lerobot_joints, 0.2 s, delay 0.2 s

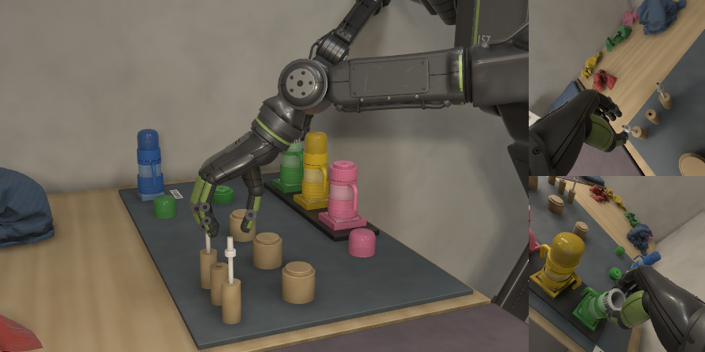R joints 46 106 -84 128 34 -21 51, 325 -413 148, 6 -3 -100, 98 17 5, 30, tips 16 23 124, 21 68 126, 4 68 125, -12 62 121, -28 64 109. L joints 75 26 -84 66 -118 49 -154, 655 117 160, 1 -1 -100, -94 34 -1, 29, tips 15 -24 125, 21 -69 126, 4 -69 126, -13 -69 122, -28 -71 109. Torso joints 458. Base. Camera 903 904 470, -34 -90 -28, -93 36 -1
{"right_j1.pos": 46.2, "right_j2.pos": 105.6, "right_j3.pos": -84.2, "right_j4.pos": 127.8, "right_j5.pos": 34.4, "right_j6.pos": -20.9, "right_j7.pos": 51.1, "right_grip.pos": 31, "right_thumb_x.pos": 15.6, "right_thumb_y.pos": 23.3, "right_thumb_z.pos": 124.3, "right_index_x.pos": 21.4, "right_index_y.pos": 68.1, "right_index_z.pos": 125.7, "right_middle_x.pos": 4.4, "right_middle_y.pos": 67.5, "right_middle_z.pos": 125.3, "right_ring_x.pos": -12.0, "right_ring_y.pos": 61.9, "right_ring_z.pos": 121.3, "right_little_x.pos": -27.8, "right_little_y.pos": 64.3, "right_little_z.pos": 109.3, "left_j1.pos": 74.6, "left_j2.pos": 26.5, "left_j3.pos": -83.8, "left_j4.pos": 66.4, "left_j5.pos": -117.7, "left_j6.pos": 48.7, "left_j7.pos": -153.5, "left_grip.pos": 31, "left_thumb_x.pos": 15.1, "left_thumb_y.pos": -24.4, "left_thumb_z.pos": 124.8, "left_index_x.pos": 20.8, "left_index_y.pos": -68.7, "left_index_z.pos": 125.7, "left_middle_x.pos": 4.2, "left_middle_y.pos": -69.1, "left_middle_z.pos": 125.8, "left_ring_x.pos": -12.7, "left_ring_y.pos": -69.0, "left_ring_z.pos": 122.0, "left_little_x.pos": -27.6, "left_little_y.pos": -71.5, "left_little_z.pos": 109.4, "t1.pos": 458.1, "forward.pos": 0.0, "left.pos": 0.0, "turn_left.pos": 0.0}

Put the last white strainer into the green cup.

{"right_j1.pos": 46.8, "right_j2.pos": 104.9, "right_j3.pos": -85.4, "right_j4.pos": 127.1, "right_j5.pos": 32.6, "right_j6.pos": -20.6, "right_j7.pos": 52.3, "right_grip.pos": 15, "right_thumb_x.pos": 17.0, "right_thumb_y.pos": 34.4, "right_thumb_z.pos": 122.2, "right_index_x.pos": 20.9, "right_index_y.pos": 60.6, "right_index_z.pos": 123.8, "right_middle_x.pos": 4.1, "right_middle_y.pos": 64.4, "right_middle_z.pos": 124.2, "right_ring_x.pos": -12.1, "right_ring_y.pos": 61.9, "right_ring_z.pos": 121.3, "right_little_x.pos": -27.7, "right_little_y.pos": 64.5, "right_little_z.pos": 109.3, "left_j1.pos": 74.6, "left_j2.pos": 26.4, "left_j3.pos": -83.8, "left_j4.pos": 66.3, "left_j5.pos": -117.7, "left_j6.pos": 48.7, "left_j7.pos": -153.6, "left_grip.pos": 31, "left_thumb_x.pos": 15.3, "left_thumb_y.pos": -24.3, "left_thumb_z.pos": 124.8, "left_index_x.pos": 20.8, "left_index_y.pos": -68.8, "left_index_z.pos": 125.7, "left_middle_x.pos": 4.3, "left_middle_y.pos": -69.1, "left_middle_z.pos": 125.7, "left_ring_x.pos": -12.7, "left_ring_y.pos": -69.1, "left_ring_z.pos": 121.9, "left_little_x.pos": -27.6, "left_little_y.pos": -71.6, "left_little_z.pos": 109.4, "t1.pos": 458.1, "forward.pos": -0.1, "left.pos": 0.0, "turn_left.pos": 0.0}
